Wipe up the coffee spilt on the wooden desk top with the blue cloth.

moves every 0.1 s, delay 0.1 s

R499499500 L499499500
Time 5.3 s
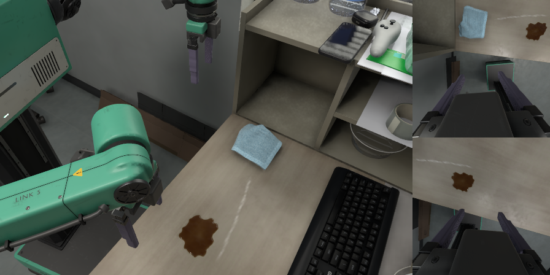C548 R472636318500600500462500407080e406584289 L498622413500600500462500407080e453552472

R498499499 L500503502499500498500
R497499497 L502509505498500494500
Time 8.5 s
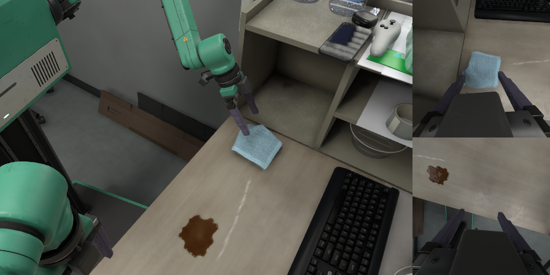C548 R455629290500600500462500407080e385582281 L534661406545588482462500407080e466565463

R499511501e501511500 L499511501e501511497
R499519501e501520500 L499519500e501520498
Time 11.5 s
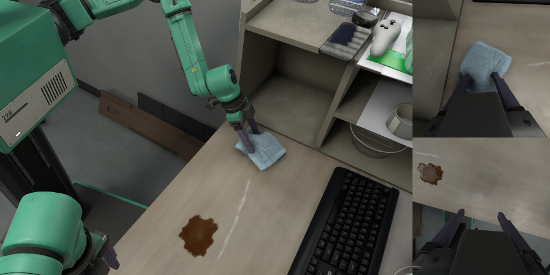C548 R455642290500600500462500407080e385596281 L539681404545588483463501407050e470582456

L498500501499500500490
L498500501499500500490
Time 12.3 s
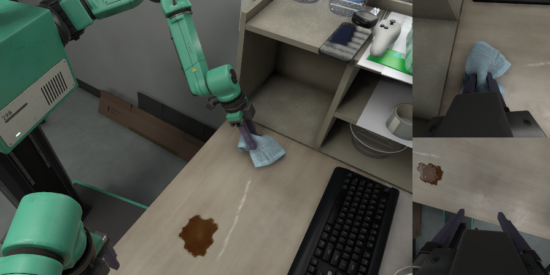C548 R455642290500600500462500407080e385596281 L539681404545588482463500407021e470583456

L498501501500500500490
L498500500500500500490
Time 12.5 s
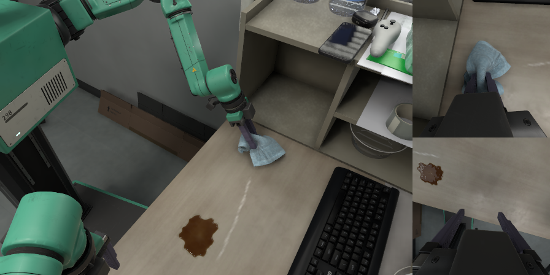C548 R455642290500600500462500407080e385596281 L539681404545588483463501407011e470583456

L499501500499500501494
L499501500499500501494
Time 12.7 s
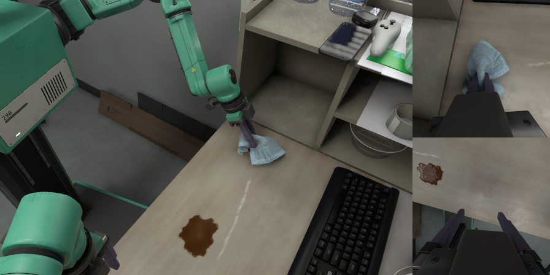C548 R455642290500600500462500407080e385596281 L539681404545588482463500407007e470583456

hold
L498497501
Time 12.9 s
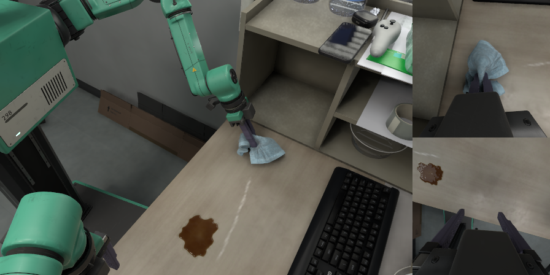C548 R455642290500600500462500407080e385596281 L538681404545588482463500407007e470582456

L496493500500501500500
L493483500499502499500
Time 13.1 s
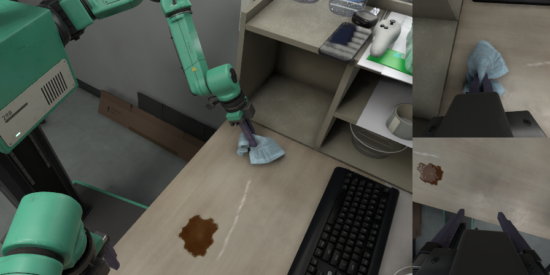C548 R455642290500600500462500407080e385596281 L538680404544588482462500407007e469582457

L489471500498503499500
L484462500496504498500
